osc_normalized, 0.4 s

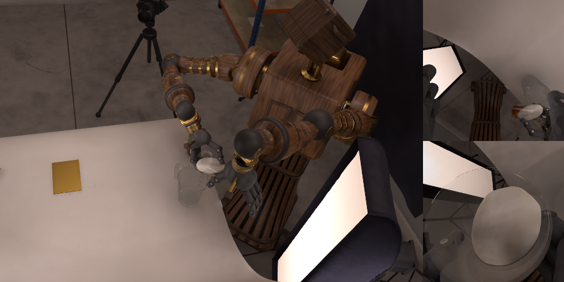R 399 -188 206, 21 72 -66, 23 -70 -68, 69, tips 0 -45 145, 23 40 147, 0 42 146, -23 37 146. L 667 -6 476, 0 0 -100, 0 -100 0, 126, tips 0 76 145, 23 -74 147, 0 -74 147, -23 -74 147. Camera 1343 152 1468, -62 -24 -75, -48 87 13

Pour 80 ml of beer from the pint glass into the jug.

[-0.004, -0.008, -0.009, 0.000, 0.000, -0.002, 0.13, 0.000, 0.000, 0.000, 0.000, 0.000, 0.000, 0.000, 0.000, 0.000, 0.000, 0.000, 0.000, -0.003, -0.006, 0.000, 0.000, 0.000, -0.002, -1.00, 0.000, 0.000, 0.000, 0.000, 0.000, 0.000, 0.000, 0.000, 0.000, 0.000, 0.000, 0.000]
